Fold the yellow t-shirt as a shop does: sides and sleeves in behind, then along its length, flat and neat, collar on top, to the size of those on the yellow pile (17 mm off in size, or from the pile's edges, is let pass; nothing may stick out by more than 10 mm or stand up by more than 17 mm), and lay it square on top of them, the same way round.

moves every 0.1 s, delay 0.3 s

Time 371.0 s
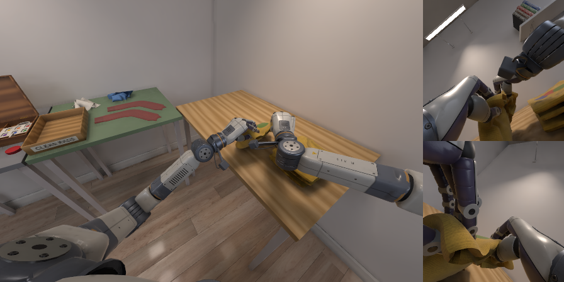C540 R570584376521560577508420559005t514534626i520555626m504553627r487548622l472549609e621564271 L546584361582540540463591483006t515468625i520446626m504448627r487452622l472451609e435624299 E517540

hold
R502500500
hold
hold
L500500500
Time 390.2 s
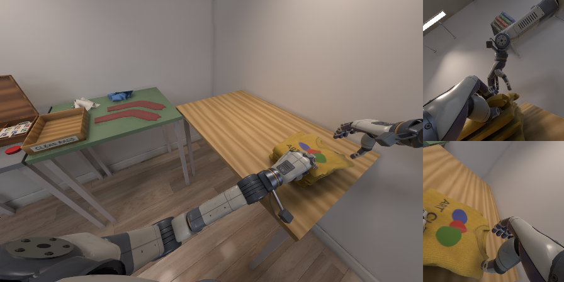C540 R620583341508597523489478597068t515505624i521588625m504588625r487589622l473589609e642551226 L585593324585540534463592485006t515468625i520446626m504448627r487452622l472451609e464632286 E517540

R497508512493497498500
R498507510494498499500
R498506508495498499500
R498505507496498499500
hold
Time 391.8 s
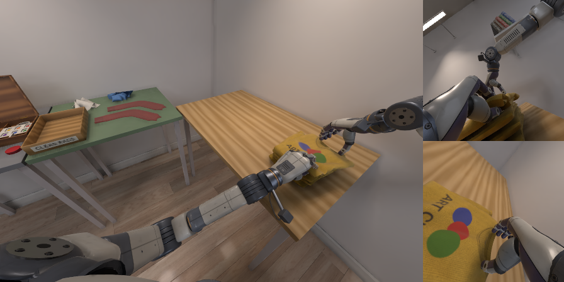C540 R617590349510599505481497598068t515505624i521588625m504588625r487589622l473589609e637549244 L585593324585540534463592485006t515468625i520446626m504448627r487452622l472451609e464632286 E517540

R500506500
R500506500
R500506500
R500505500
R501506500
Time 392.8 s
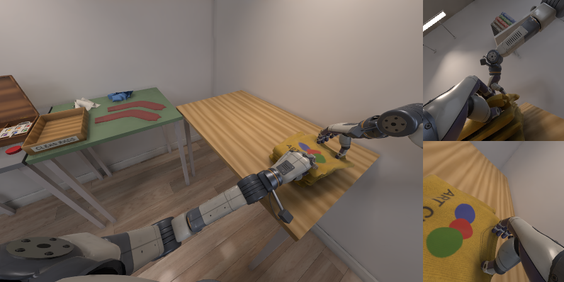C540 R618595350510599504481498598069t515504624i521588625m504588625r487589622l473589609e638551244 L586593324585540534463592485006t515468625i520446626m504448627r487452622l472451609e464632286 E517540

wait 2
R500501501500500500500
R500501501498500500500
R500502501497500500500
R500502501497500499500
R500502500497500499500t500501501
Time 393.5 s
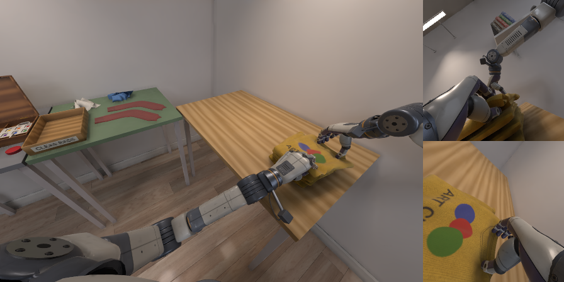C540 R618594349510599504481498598068t515505624i521588625m504588625r487589622l473589609e637550244 L585593324585540534463592485006t515468625i520446626m504448627r487452622l472451609e464632286 E517540

hold
R501502501i500499500
R500502501t501501500
R499502501i500498500m500499500r500494500l500496500
R499502502499499500500t501507500i500496501m500497500l500496500
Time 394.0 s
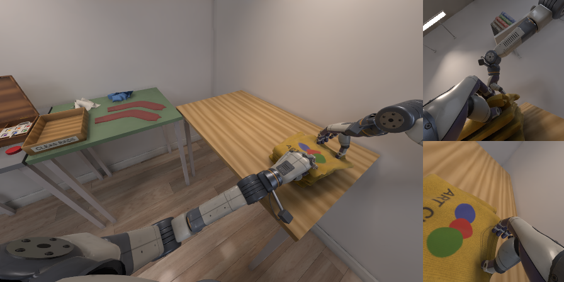C540 R618595349511599499481503598068t515506625i521589625m504588625r487589622l473589609e637550246 L586593324585540534463592485006t515468625i520446626m504448627r487452622l472451609e464632286 E517540

R499502502t501512499i500493500m500496499l500497499
R498502502500499500500t500510500r500497500l499500498
R497502502500499500500t500505500i500494500m500496500r500495500l499498498
R497502503500498500500t500502500i500495500m500495501r500493500l499495499
R497502504499498500500t500501500r500494500
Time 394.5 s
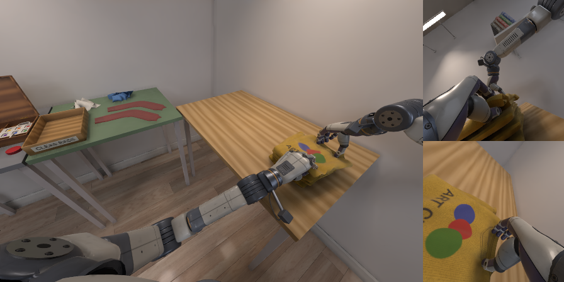C540 R617595350511599499480503598060t515511625i521586626m504585625r487584622l473583611e636550247 L586593324585540534463592485006t515468625i520446626m504448627r487452622l472451609e464632286 E517540

R497502504499498500500i501497500m500496500r500495500l500496500
R496502503500498500500i501498500r500496500l500497500
R497502502i501498500m500498500l500497500
Rm500498500r500498500l500497500
Rr500498500
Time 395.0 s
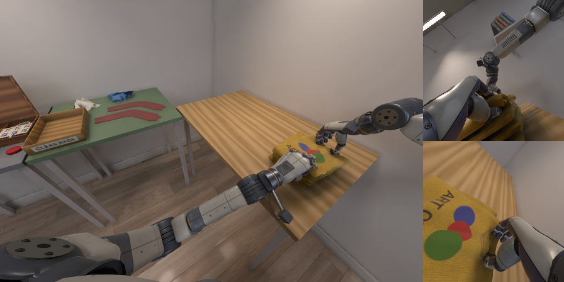C540 R616595352511599499478503597049t515515625i520579625m504579625r487576622l472578609e636550249 L585593324585540534463592485006t515468625i520446626m504448627r487452622l472451609e464632286 E517540

Rl500498500
Ri500499500m500499500
Rr500499500
Rm500499500
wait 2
R498502501499499500500t501498499i501503500m500504500r500505500l500504501
R498502503t501493500i501509501m500510501r500513500l501510501
R497502503500499500500t501491500i501512500m500513500r500517500l500516500
R497502503500499500500t500491500i501513500r500514500
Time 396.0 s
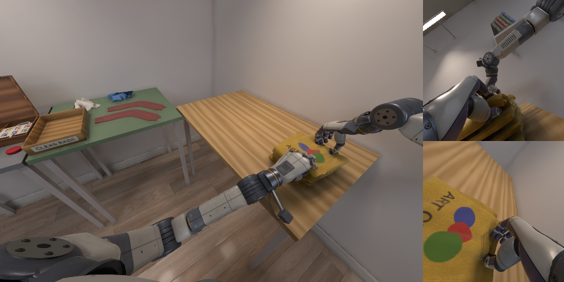C540 R616595352511599500477503597046t514514625i520576625m504575625r487571622l472573609e635550249 L585593324585540534463592485006t515468625i520446626m504448627r487452622l472451609e464632286 E517540

R498503503500498500500t500494500i500511500l500506499
R498502504t500495500i500509500l500502499
R498502503
R498503503499499500500i501506499
R498503503t501504500i501500500m500499500r500494500l500498500
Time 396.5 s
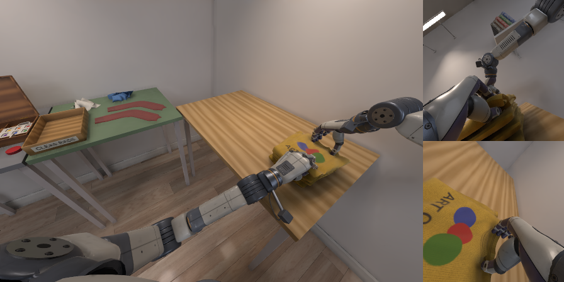C540 R615595354511599500474503597070t515504625i521588626m504589625r487590622l472590609e635550251 L585593324585540534463592485006t515468625i520446626m504448627r487452622l472451609e464632286 E517540

R498503504500499500500t501512500i500496500m500497500
R498502503500499500500t501518500i500492501m500495500
Rt501515499i500493500m500495499r500497500l499500499
Rt500508499i501494499m500494499r500495500l499498498
Ri501494499m500494500r500493500l499496498
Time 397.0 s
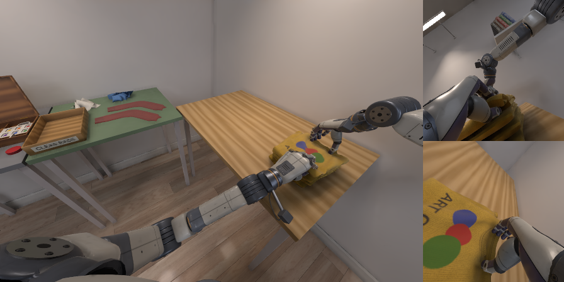C540 R614595355511599501473502596063t515508625i520587626m504587625r487585622l474584611e634550252 L585593324585540534463592485006t515468625i520446626m504448627r487452622l472451609e464632286 E517540

Ri501495500m500495501r500492500l499495498
Rt500499500m500496500r500494500l499496499
Ri500496500m500497500r500495500l500496500
hold
Rt500499500
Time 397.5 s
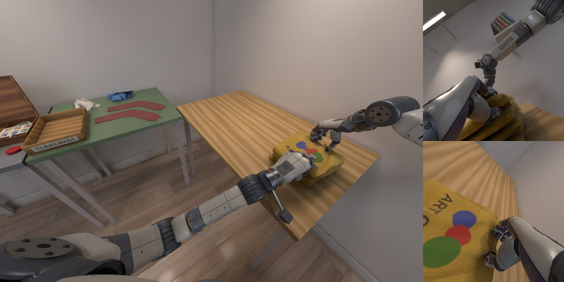C540 R614595355511599500473503596045t515519624i521581625m504579625r487576622l472578609e634550252 L586593324585540534463592485006t515468625i520446626m504448627r487452622l472451609e464632286 E517540

Rm500499500r500499500l500499500
hold
Rl500499500
Rt500498500i500499500m500502500r500502500l500502501
Rt500494500i500503500m500506500r500508500l500507501
R500501500t500492500i500505500m500509500r500512500l501509500
R500500501t500493500i500506500r500511500l500510499
R499499502i501506500m500504500l500507499
R499498502i501505500
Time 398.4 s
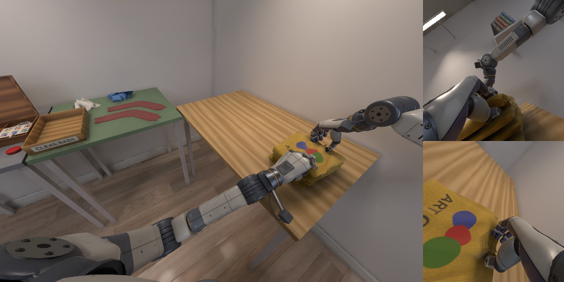C540 R614595355511599500473503596048t515516624i521580625m504578625r487575622l472577610e634550252 L586593324585540534463592485006t515468625i520446626m504448627r487452622l472451609e464632286 E517540

R499497501l500502500
R499496501
R499495501
R499493501499500501500i500499500
R499491501499499501500
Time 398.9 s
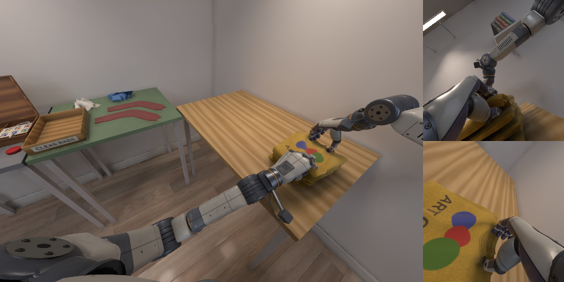C540 R613594356511599500473503596062t515509624i521586625m504585625r487586622l473588609e634550253 L585593324585540534463592485006t515468625i520446626m504448627r487452622l472451609e464632285 E517540

R499490502499499501500
R499489502499499501500i500499500
R499488502498499501500
R498487501
R498487501498499501500
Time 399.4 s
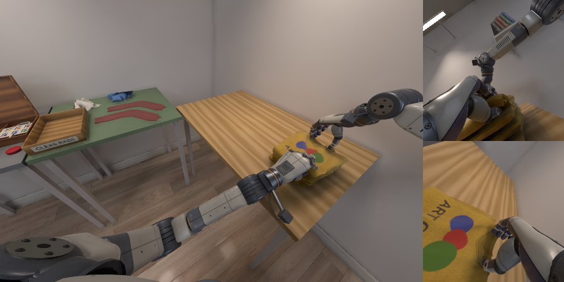C540 R613590356510600499472504596062t515509624i521586625m504585625r487586622l472588609e633549254 L585593324585540534463592485006t515468625i520446626m504448627r487452622l472451609e464632286 E517540

R499491501
R500496501
hold
hold
L501498500
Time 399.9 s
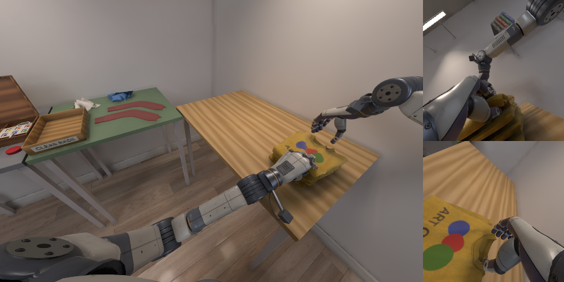C540 R612584357508600496470506595062t515509624i521586625m504585625r487586622l472588609e631547257 L585593324585540534463592485006t515468625i520446626m504448627r487452622l472451609e464632286 E517540

L502497501t502481494i500509497m500505497r500497500l499496501
L502497501t501495498i501495500m499492499r500487500l498486501
L502497501t500507499i500490499m500484499r500483500l499479500
L501497500t500511499i500484499m500486499r500483499l500481500
L500497500t500512499i500483498m500487498r501489499l502489499
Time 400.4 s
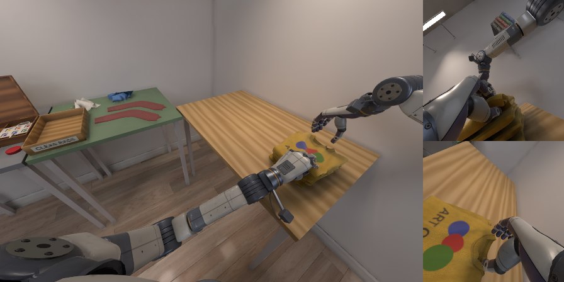C540 R612584357508600496470506595062t515509624i521586625m504585625r487586622l472588609e631546257 L586592324585540534463592485006t515468625i520446627m504448627r487451622l472450610e465632286 E517540

L500498500t500506500i500491499m500494499r501493500l502495499
Lt500501500i500498500l501498499
L500499500
L499499499
L496500498
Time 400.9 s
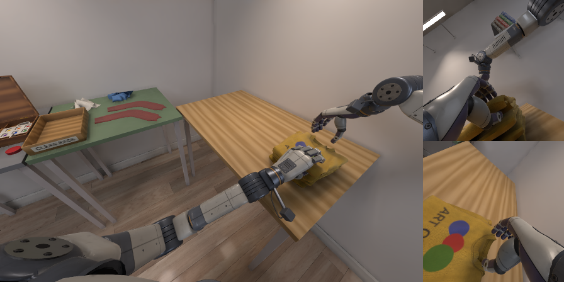C540 R612584357508600496470506595062t515509624i521586625m504585625r487586622l472588609e631546257 L586591324585540534463592485036t515478624i521427625m504429625r488430622l472427609e465631287 E517540

L493501497
L491500496
L489500495
L488500494
L487500494
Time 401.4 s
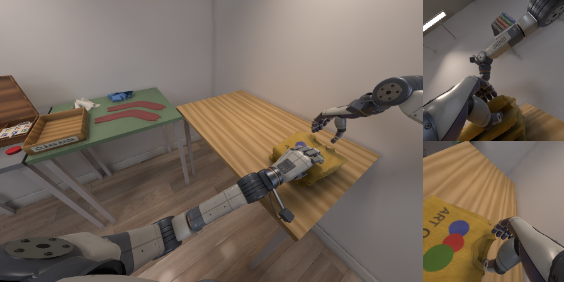C540 R612584357508600496470506595062t515509624i521586625m504585625r487586622l472588609e631546257 L585591323585540534463592485035t515478624i521428625m504428625r488428622l472426609e464632286 E517540

L487500495
L487500496
L487500497
L487500499
L492499500
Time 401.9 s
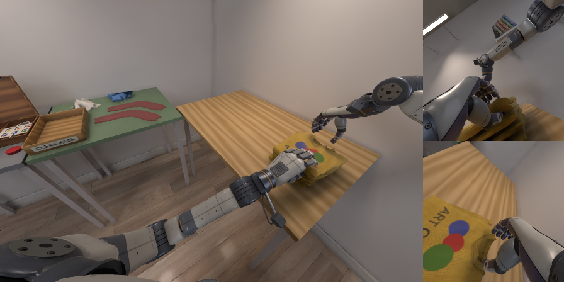C540 R612584357508600496470506595062t515509624i521586625m504585625r487586622l472588609e631546257 L578591320585540534463592485035t515478624i521428625m504428625r488428622l472426609e458634284 E517540

hold
hold
L500500500
L498500500500500501500
L489498504
L480496508499500502500
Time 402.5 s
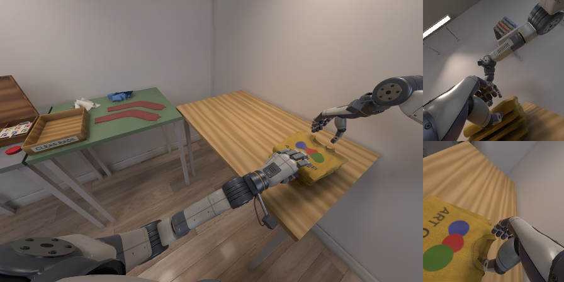C540 R612584357508600496470506595062t515509624i521586625m504585625r487586622l472588609e631546257 L573591320585540534463592485035t515478624i521428625m504428625r488428622l472426609e454634284 E517540

L475496512498500503500
L476497513499501503500
L478497514499501503500
L480497516499500502500
L483498518499500502500
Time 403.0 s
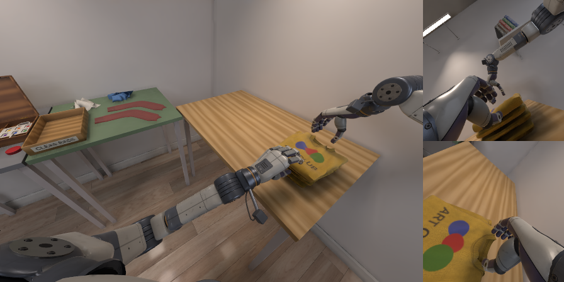C540 R612584357508600496470506595062t515509624i521586625m504585625r487586622l472588609e631546257 L566589323584543533460590484035t515478624i521428625m504428625r488428622l472426609e447632288 E517540

L485499520499500502500
L487500522499500502500
L488500524499500502500
L489500526499500502500
L490500527
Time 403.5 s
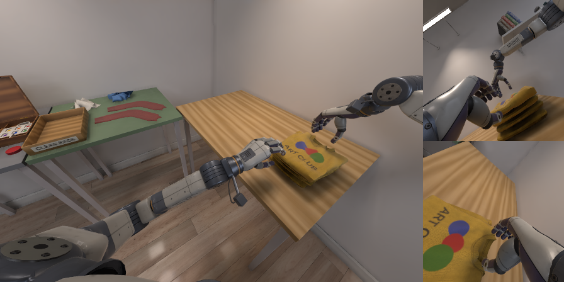C540 R612584357508600496470506595062t515509624i521586625m504585625r487586622l472588609e631546257 L556588332582547532456588483035t515478624i521428625m504428625r488428622l472426609e434625298 E517540

L490500528500500502500
L491500528
L493500527499500502500
L494500527
L495499526499500501500
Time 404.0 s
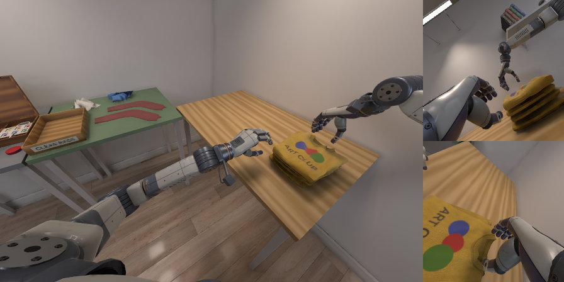C540 R612584357508600496470506595062t515509624i521586625m504585625r487586622l472588609e631546257 L550589345580550531453586482035t515478624i521428625m504428625r488428622l472426609e426614307 E517540

L497499525499500502500
L500500524
L503501523500500502500
L507501524499500502500
L510501525499499503500
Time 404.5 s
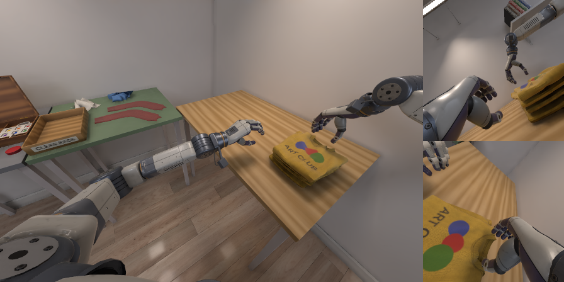C540 R612584357508600496470506595062t515509624i521586625m504585625r487586622l472588609e631546257 L548589359579553530451585480035t515478624i521428625m504428625r488428622l472426609e421601316 E517540

L513502525
L513502524499500502500
L509501515
L503499505500500501500
hold
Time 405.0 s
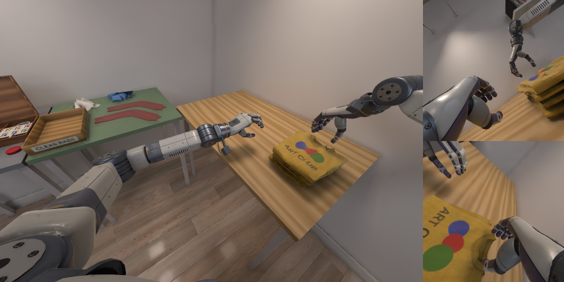C540 R612584357508600496470506595062t515509624i521586625m504585625r487586622l472588609e631546257 L552589372577556530447583479035t515478624i521428625m504428625r488428622l472426609e426590324 E517540

hold
R498499501500499500500t500495500i500505500m500505500r500505500l500502499
R497498502499499500500t500483500i500516500m500517500r500514499l500512495
R495497503498498500500t500483500i500518500m500518500r500518499l500513495
R494496503498498500500t500488499
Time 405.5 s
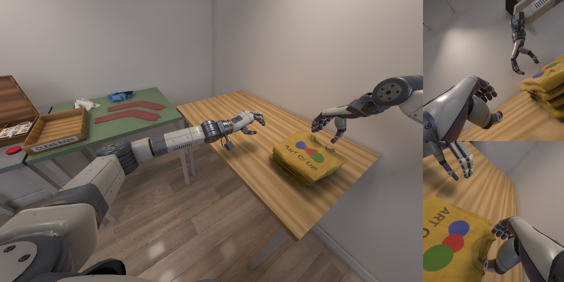C540 R612584357508600496470506595062t515509624i521586625m504585625r487586622l472588609e631546257 L554590376576558530446582479035t515478624i521428625m504428625r488428622l472426609e428585327 E517540

R494496504497498500500l500504498
R493496504497498500500t500498500l500502499
R492496504496498500500
R492497505496498500500
R492497506495498500500
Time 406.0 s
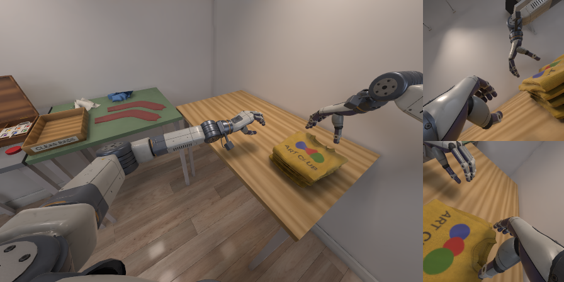C540 R609582358508599493467509594096t515491624i521604625m504604625r487604621l472602604e629545260 L554590376576558530446582479035t515478624i521428625m504428625r488428622l472426609e428585327 E517540

R492497506495497500500
R492498506495497500500
R493499506494498499500
R492499506493498500500
R491500507493498500500
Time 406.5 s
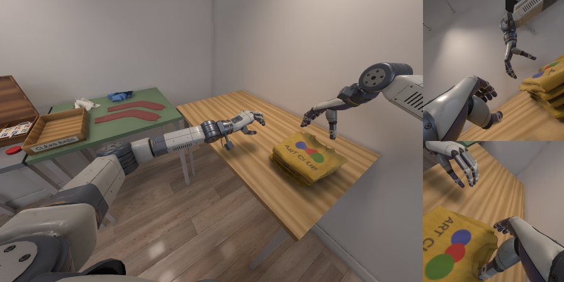C540 R605580361508599486463517591096t515489623i521604625m504604625r487605621l472603603e624544267 L554590376576558530446582479035t515478624i521428625m504428625r488428622l472426609e428585327 E517540

R492502508492498500500
R492503508491498500500
R493504508491498500500
R494504506493498500500
R496505504495499500500
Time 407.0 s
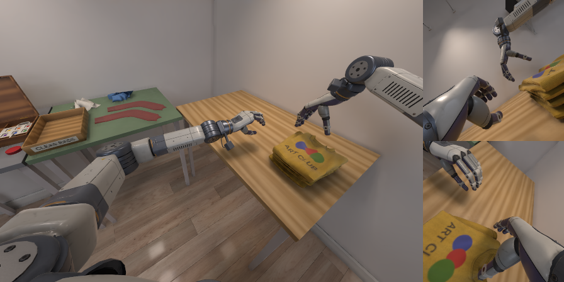C540 R601580364509596474460528587096t515489623i521604625m504604625r487605621l472603603e615542277 L554590376576558530446582479035t515478624i521428625m504428625r488428622l472426609e428585327 E517540

R498505502497499500500 L500500500
R499508501
R499510500
R501512500
R501513500
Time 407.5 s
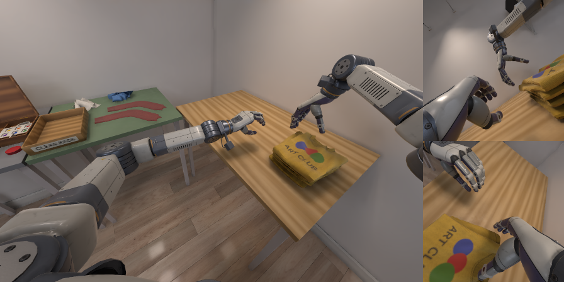C540 R598582366510592463457537582096t515489623i521604625m504604625r487605621l472603603e604542286 L554590376576558530446582479035t515478624i521428625m504428625r488428622l472426609e428585327 E517540

R500512500
R500509500
R500505500
hold
hold
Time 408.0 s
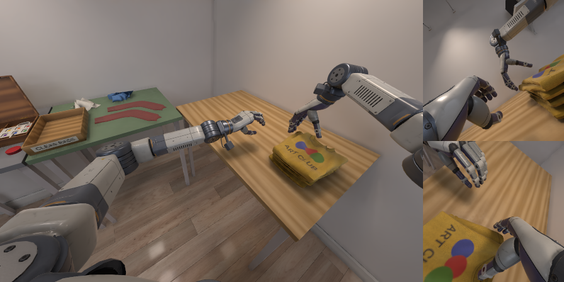C540 R598588366510592463457538582096t515489623i521604625m504604625r487605621l472603603e605546285 L554590376576558530446582479035t515478624i521428625m504428625r488428622l472426609e428585327 E517540

hold
R501500498
R502500496
R503500496
R503499496
R502499496e505497495
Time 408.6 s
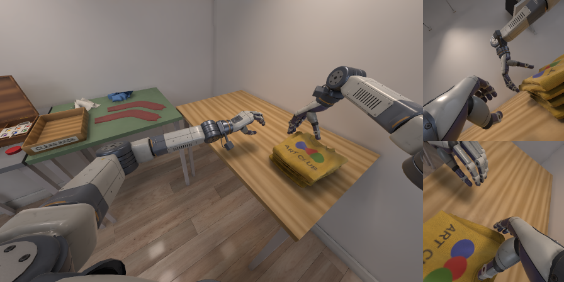C540 R598590366510592463457538582096t515489623i521604625m504604625r487605621l472603603e606546285 L554590376576558530446582479035t515478624i521428625m504428625r488428622l472426609e428585327 E517540

R502499495e506496494
R503500495
R503500496
R503500496
R503500495
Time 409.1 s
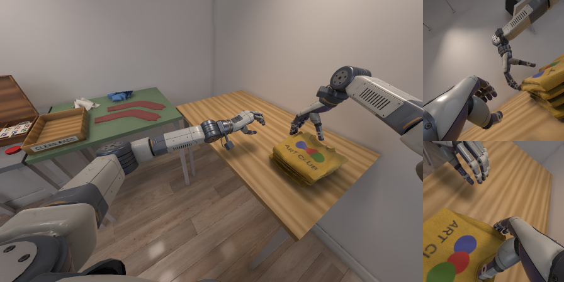C540 R600589364510592463457537582096t515489623i521604625m504604625r487605621l472603603e609545282 L554589376576558530446582479035t515478624i521428625m504428625r488428622l472426609e428585327 E517540

R503500495
R502499496
R503499496500501500500
R503500496
R502500496
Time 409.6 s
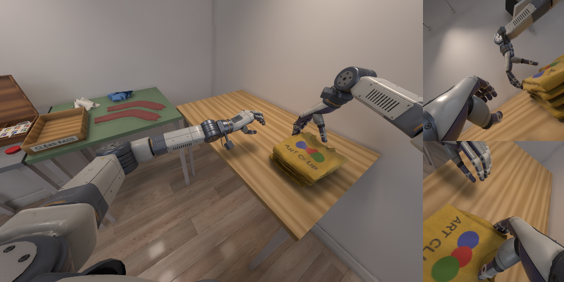C540 R601589361510592463457537582096t515489623i521604625m504604625r487605621l472603603e612545280 L554589376576558530446582479035t515478624i521428625m504428625r488428622l472426609e428584327 E517540

R502500496
R502500497
hold
hold
hold
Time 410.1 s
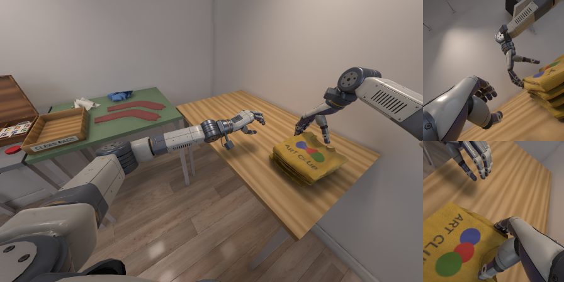C540 R602589359510592463458537582096t515489623i521604625m504604625r487605621l472603603e615545278 L554589376576558530446582479035t515478624i521428625m504428625r488428622l472426609e428584327 E517540

R500500499
R501500498
R502501497
R502501497
R501501497
R501501497
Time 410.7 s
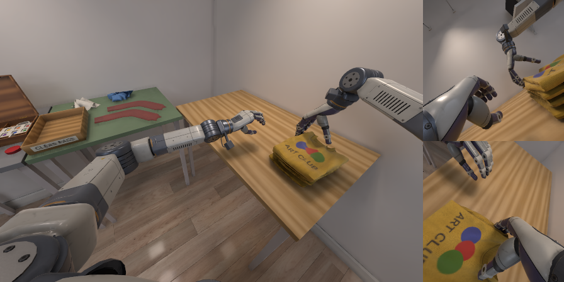C540 R603589358510592463458537582096t515489623i521604625m504604625r487605621l472603603e615545277 L554589376576558530446582479035t515478624i521428625m504428625r488428622l472426609e428584327 E517540

R502501497
R502501497
R501501498m500499501
hold
hold
